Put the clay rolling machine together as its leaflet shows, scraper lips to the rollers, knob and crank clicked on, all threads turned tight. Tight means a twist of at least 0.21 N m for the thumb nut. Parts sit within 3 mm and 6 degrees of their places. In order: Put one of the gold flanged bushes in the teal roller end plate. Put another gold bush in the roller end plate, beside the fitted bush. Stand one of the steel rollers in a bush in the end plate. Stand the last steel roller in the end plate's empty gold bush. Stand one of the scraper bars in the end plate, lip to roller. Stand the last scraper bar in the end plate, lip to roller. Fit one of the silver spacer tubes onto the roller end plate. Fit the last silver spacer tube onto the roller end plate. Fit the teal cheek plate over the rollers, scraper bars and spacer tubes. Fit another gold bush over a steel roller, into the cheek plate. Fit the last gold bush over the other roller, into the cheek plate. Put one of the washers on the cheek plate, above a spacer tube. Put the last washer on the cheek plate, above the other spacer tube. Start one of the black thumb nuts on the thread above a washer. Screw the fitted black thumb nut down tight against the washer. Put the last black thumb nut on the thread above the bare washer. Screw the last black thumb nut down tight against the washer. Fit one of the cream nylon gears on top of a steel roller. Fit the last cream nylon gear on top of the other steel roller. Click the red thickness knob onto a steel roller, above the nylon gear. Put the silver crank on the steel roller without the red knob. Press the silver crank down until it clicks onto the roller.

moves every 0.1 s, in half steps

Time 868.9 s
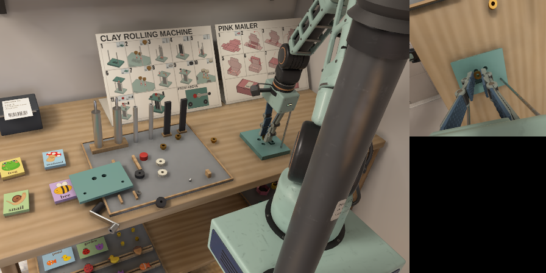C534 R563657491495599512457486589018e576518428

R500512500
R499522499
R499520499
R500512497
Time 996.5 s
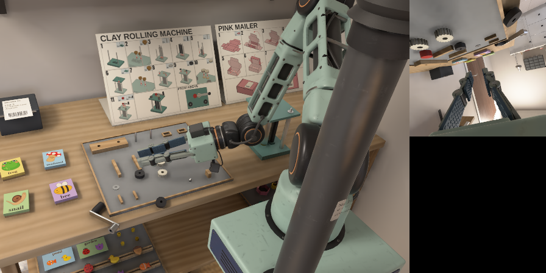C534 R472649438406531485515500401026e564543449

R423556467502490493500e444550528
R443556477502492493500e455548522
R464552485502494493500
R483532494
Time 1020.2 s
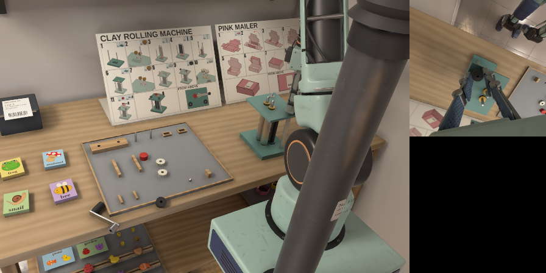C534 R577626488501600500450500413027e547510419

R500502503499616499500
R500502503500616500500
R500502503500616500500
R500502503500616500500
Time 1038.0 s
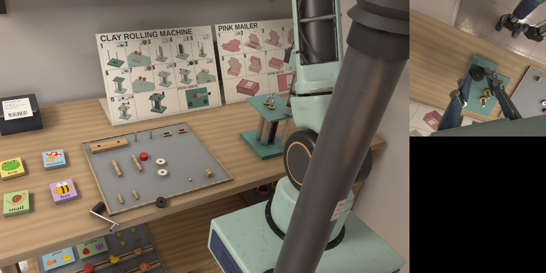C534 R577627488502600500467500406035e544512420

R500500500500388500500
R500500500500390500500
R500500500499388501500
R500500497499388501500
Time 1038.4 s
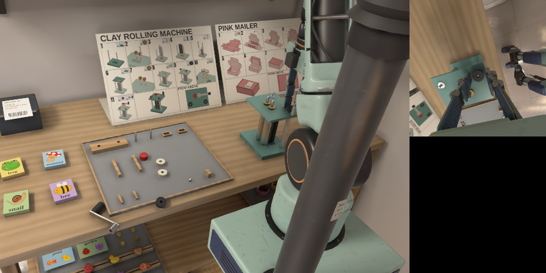C534 R577627488501600500549499413035e550510418

R501500499500390500500
R501498499500390500500
R500500500500388500500
R500500500500390500500
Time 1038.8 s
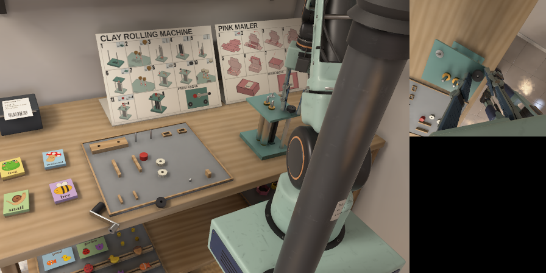C534 R577627488501600500597499477035e556509417

R500500500500390500500
R500500500499388501500
R501500501499388501500
R501500501500390500500
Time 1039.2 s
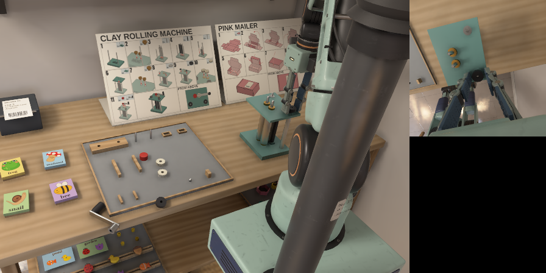C534 R577627488500600499582500557035e562508416

R501500501501388501500
R500500500501388501500
R501500501500388500500
R500500500500388500500
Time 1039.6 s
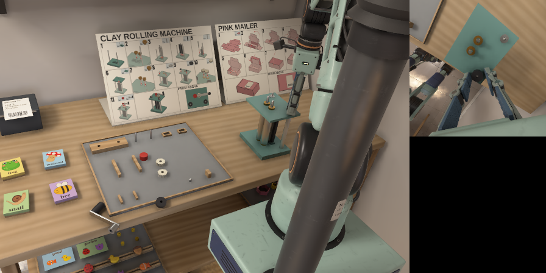C534 R577627488500600499512501599035e567508416

R499500501500388500500
R500500500500388500500
R500500500500390500500
R500500500500390500500
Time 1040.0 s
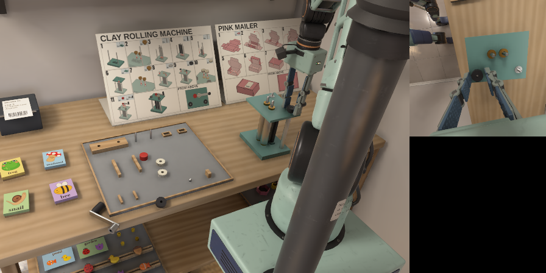C534 R577627489500600499434501575035e572509415

R499500501500396500465
R499500501500434500500
hold
hold
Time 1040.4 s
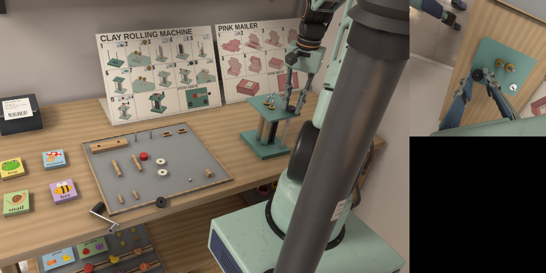C534 R577627489501600499410501544026e575509415

hold
R499500499501500501500
hold
hold
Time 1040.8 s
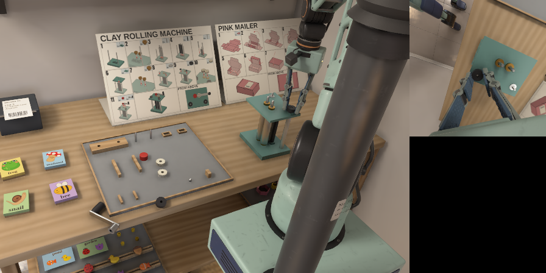C534 R577627489501600499410501544025e575509415

R499500499500548500500
R500500500500594500500
R499500499500610500500
R499500499500610500500
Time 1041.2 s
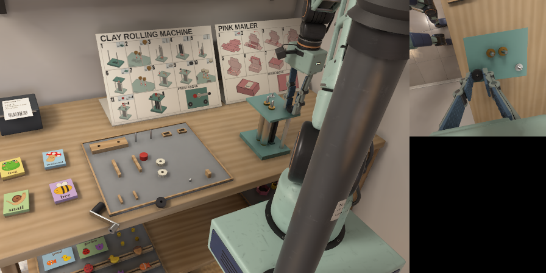C534 R577627488500600499456501590025e571509415

R497500500500612500500
R497500500500612500500
R497500500500612500500
R499500501500610500500
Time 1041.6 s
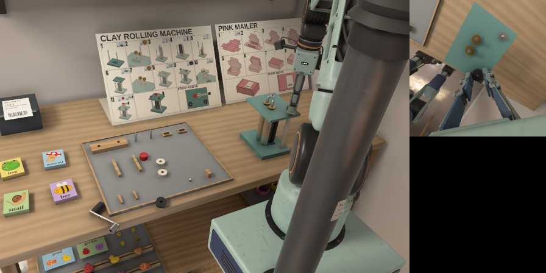C534 R577627488500600499538501593025e566508416

R499500501500612500500
R497500503500612500500
R497500503500612500500
R497500503500612500500
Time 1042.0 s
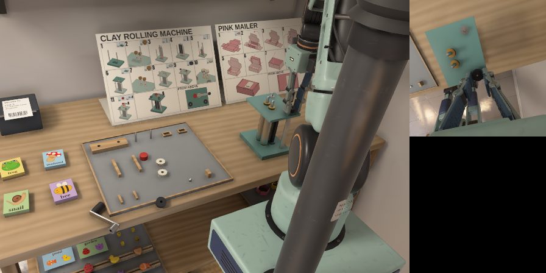C534 R577627488500600500594500534025e561508416

R498500504500610500500
R498500504500612500500
R498500504500614500500
R498500504500612500500
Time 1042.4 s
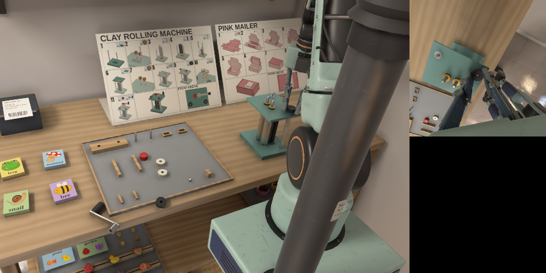C534 R577627488500600500593500462025e556509417

R500500503500612500500
R500500503500612500500
R501500504500612500500
R501500504500612500500
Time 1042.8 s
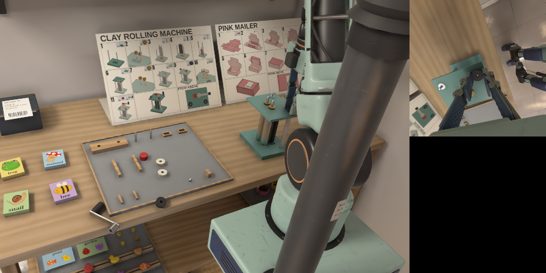C534 R577627488501600500524500403025e551510418

R503500503499612499500
R503500503499614499500
R501500501499614499500
R501500501499612499500e460516513
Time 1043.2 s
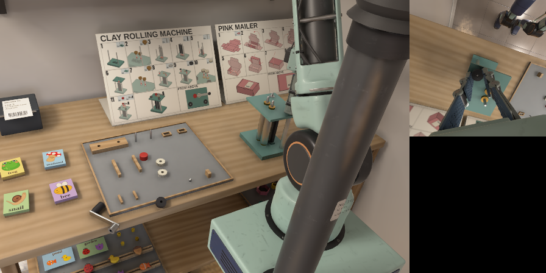C534 R577627488501600500443500418025e544512420

R501500501499610499500
R501500501499612499500
R503500500499612499500
R503500500499612499500
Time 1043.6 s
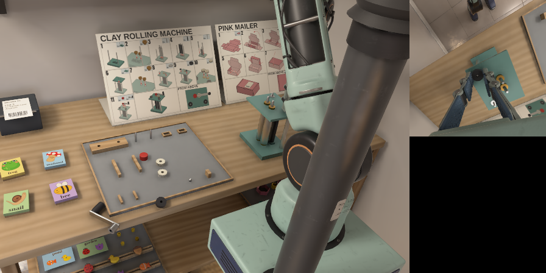C534 R577627489501600500401501487025e536515422

R501500499500612500500
R500500500500606500500
R500500500499568501500
hold
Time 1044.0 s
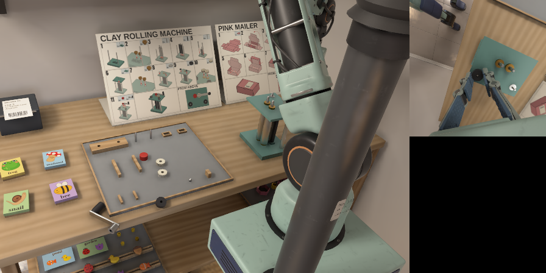C534 R577627489501600499410501544025e530519425

R500500500500506500500
hold
hold
R500500500500502500510
R499500501500502500509
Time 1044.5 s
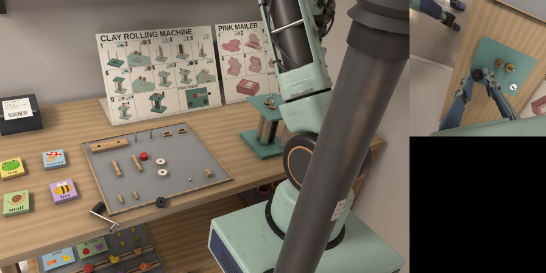C534 R577627489501600499411501545027e530519425

hold
hold
hold
hold
R501474499e482504495
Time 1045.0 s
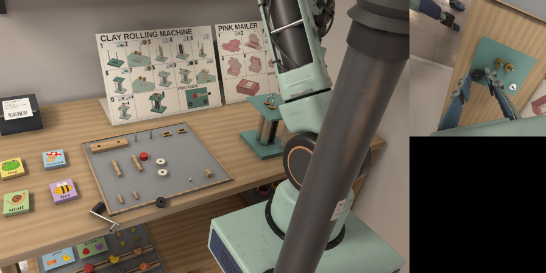C534 R577627489501600499411501546034e530519425

R499450496500496500509e478498485
R482452481500476500500
R467470462500454500500
R455486449500438500500
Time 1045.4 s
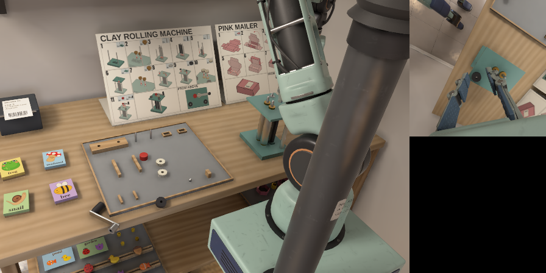C534 R572618483501600500403501524043e527515417

R448498441500430500500
R447506440499426499500
R448508441500426500500
R450512443500426500500
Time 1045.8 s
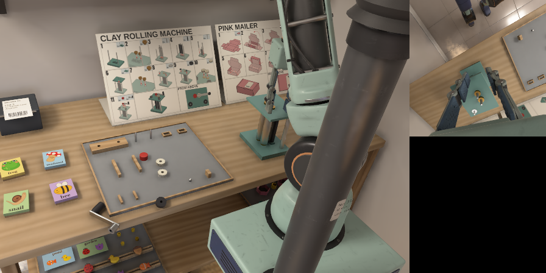C534 R561619471501600501405501469043e531505401

R451514444500426500500
R451514450499426501500
R451514453499426501500
R454516456500428500500
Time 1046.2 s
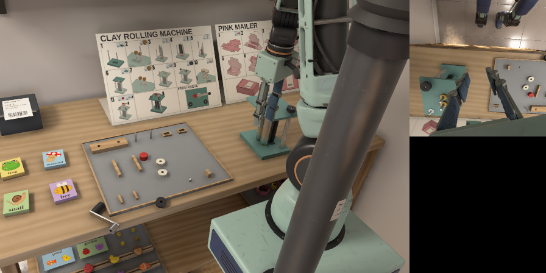C534 R550622460501600501436501423043e539500390

R452518457500428500500
R449518460499428501500
R448520461499428501500
R446520463500426500500
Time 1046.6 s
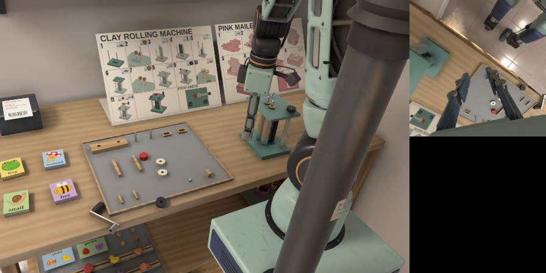C534 R539627451500600501486501401043e543498386

R445520464500426500500
R440522465499428501500
R440524465499426501500
R438524465500426500500
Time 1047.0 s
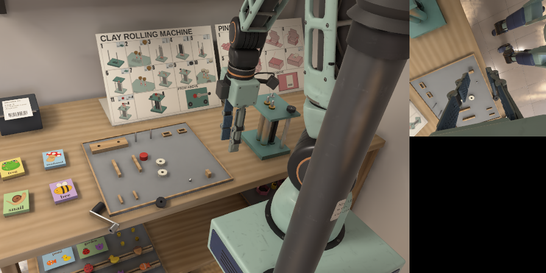C534 R526632444500600500542500409043e542498385

R436526464500426500500
R435528462499428501500
R432528462499428501500
R431530461500426503500
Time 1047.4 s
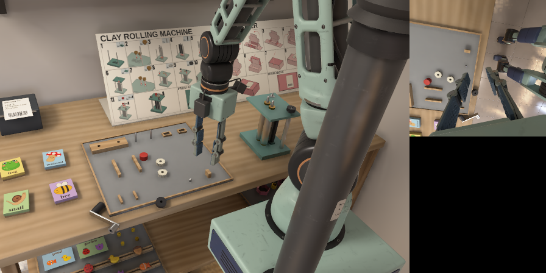C534 R511638436501600500583499445043e536499385

R431532461500426503500
R432534459500428500500
R432536456500428500500
R435542454499426501500
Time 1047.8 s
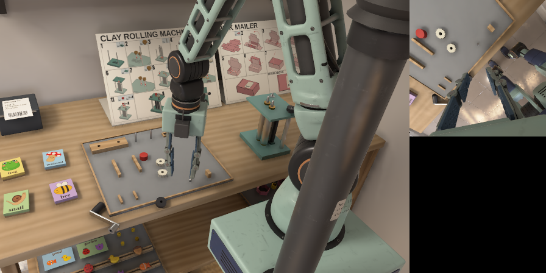C534 R496646426501600500600499498043e527502387

R439548455500428503500
R453552464500434503500
R468550472499442501500
R485532484499464501500
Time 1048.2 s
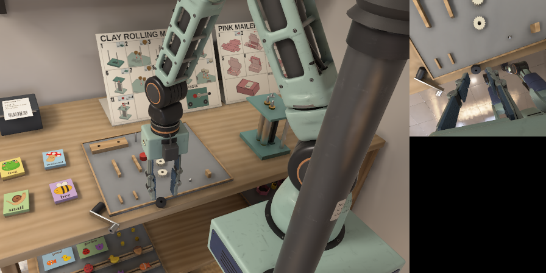C534 R487657419501600500590499543043e517508391

hold
hold
hold
hold
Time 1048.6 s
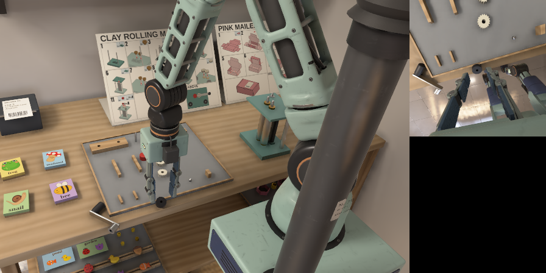C534 R487657419500600500589500545043e516508392

R499518501499502496500
R497534503499502490500
R497536503497500491500
R499524501
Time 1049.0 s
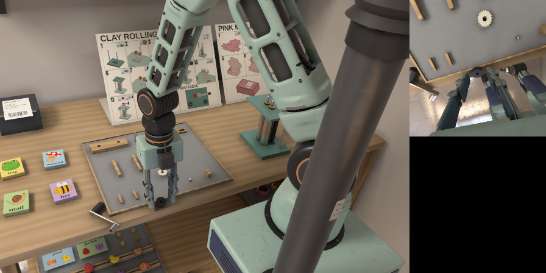C534 R487664419506600498589496544043e510513394

R501512501
hold
hold
R500498500500500500460
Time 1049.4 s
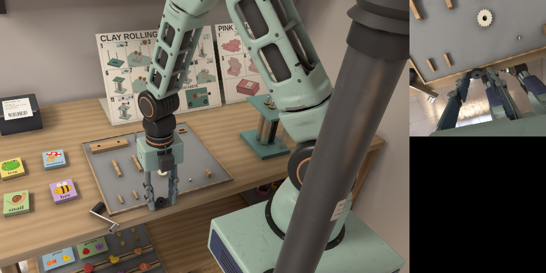C534 R487664419505600498590496544043e509514395

R500498500500500500460
R500500500500500500460
R500500500500500500467
hold
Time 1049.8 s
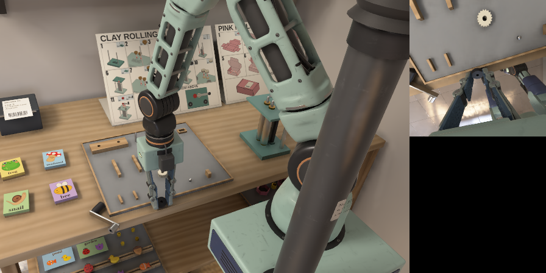C534 R487664419505600498590496544025e509514395

hold
hold
hold
R504474504
R511446515499500499500
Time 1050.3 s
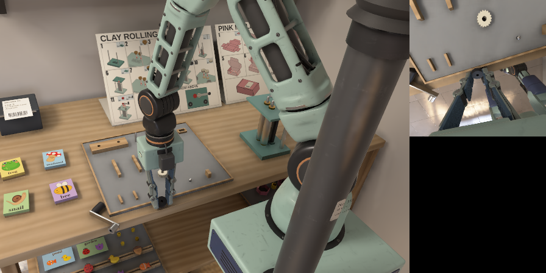C534 R487662420505600498589496544025e511512394

R528432534494500497500
R543432555492500497500
R553438568492502497500
R558444574492500497500
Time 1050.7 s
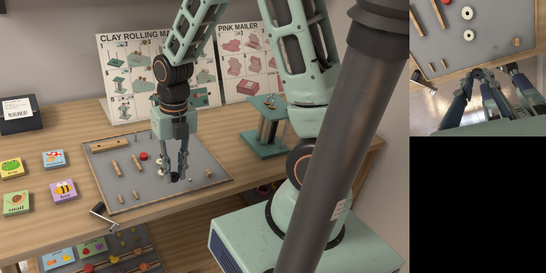C534 R495648430507600494590497544025e523506395

R561450577493500495500
R561454580493500495500
R562458582493500495500
R564462580493500495500
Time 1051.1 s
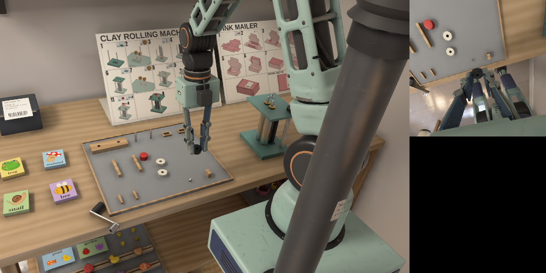C534 R509637447509599488590498544025e530505400

R564464580493500495500
R562464582493500495500e504514537
R563466583493500495500e501518543
R563468583493500495500e504522548
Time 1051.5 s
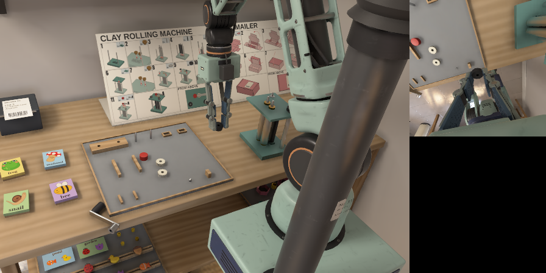C534 R523629465511598482590498544025e532508409

R566470583493500498500e507526551
R566470583493500498500e508532555
R563472583494502497500e511536558
R565474584493500495500
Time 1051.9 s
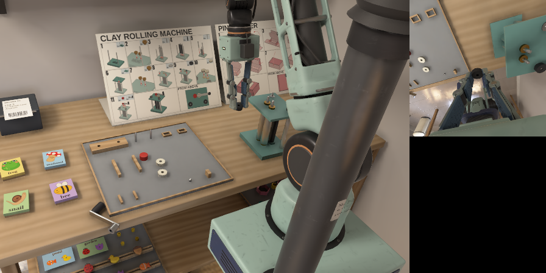C534 R537622483513596476590499544025e534515421

R566476586493500495500
R566480586494500497500
R568482585494500497500
R566486586494500497500
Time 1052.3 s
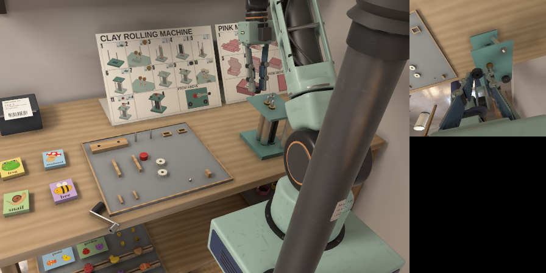C534 R552617501515594470590499544025e539528437

R559494579494500497500
R553506568494500497500
R534524545
R515534522499500499500
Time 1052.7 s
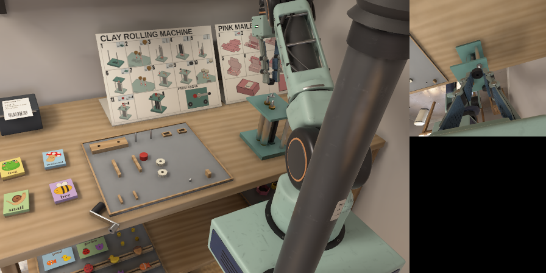C534 R563619515517592466590500544025e547546451

R501524507
hold
hold
hold
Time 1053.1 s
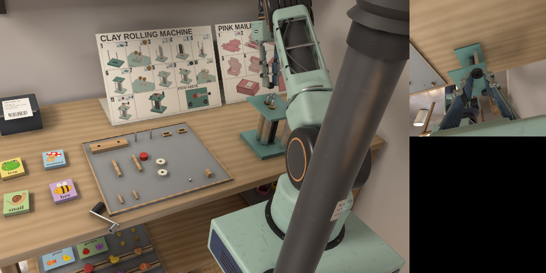C534 R563622516517592466590499544025e547548452

R500500500
hold
hold
R505500493
R508500485
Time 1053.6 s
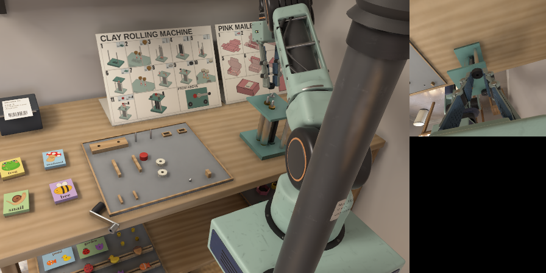C534 R564622515517592466590500544025e547548452

R508498482
R508498482
R506500489
R503502494
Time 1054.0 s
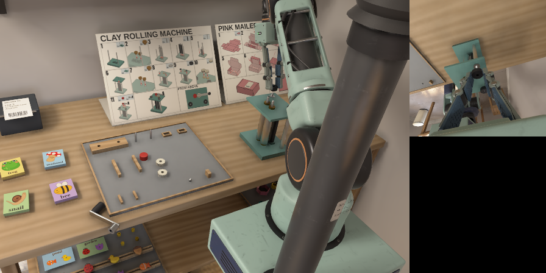C534 R565621512517592466590499544025e547542449

R501506499
R500508500
R500508500
R500508500
